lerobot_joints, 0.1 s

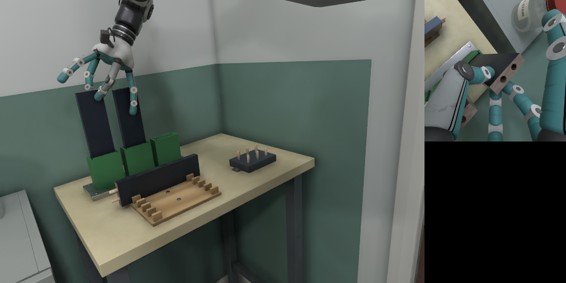R joints 32 68 56 38 69 -28, 712 -232 250, 21 54 -81, 93 -37 -1, 10, tips 0 -15 146, 89 -29 145, 6 10 145, -6 10 146, -90 -29 145. Torso joints 861. Base. Camera 86 246 337, 51 -80 -31, -86 -50 -10
{"j1.pos": 31.7, "j2.pos": 67.7, "j3.pos": 55.8, "j4.pos": 38.1, "j5.pos": 68.7, "j6.pos": -27.8, "grip.pos": 6, "thumb_x.pos": 0.0, "thumb_y.pos": -15.1, "thumb_z.pos": 145.5, "index_x.pos": 89.3, "index_y.pos": -29.1, "index_z.pos": 144.8, "middle_x.pos": 6.3, "middle_y.pos": 9.8, "middle_z.pos": 144.9, "ring_x.pos": -6.3, "ring_y.pos": 9.7, "ring_z.pos": 145.9, "little_x.pos": -89.7, "little_y.pos": -29.4, "little_z.pos": 144.9, "t1.pos": 861.1, "forward.pos": 0.0, "left.pos": 0.0, "turn_left.pos": 0.0}

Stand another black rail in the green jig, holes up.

{"j1.pos": 31.7, "j2.pos": 68.4, "j3.pos": 55.8, "j4.pos": 38.3, "j5.pos": 68.1, "j6.pos": -28.2, "grip.pos": 16, "thumb_x.pos": 0.0, "thumb_y.pos": 21.9, "thumb_z.pos": 112.5, "index_x.pos": 90.1, "index_y.pos": -29.1, "index_z.pos": 145.0, "middle_x.pos": -3.8, "middle_y.pos": -18.2, "middle_z.pos": 123.7, "ring_x.pos": 6.7, "ring_y.pos": -21.3, "ring_z.pos": 118.9, "little_x.pos": -89.5, "little_y.pos": -29.4, "little_z.pos": 145.0, "t1.pos": 861.2, "forward.pos": -0.1, "left.pos": 0.0, "turn_left.pos": 0.0}
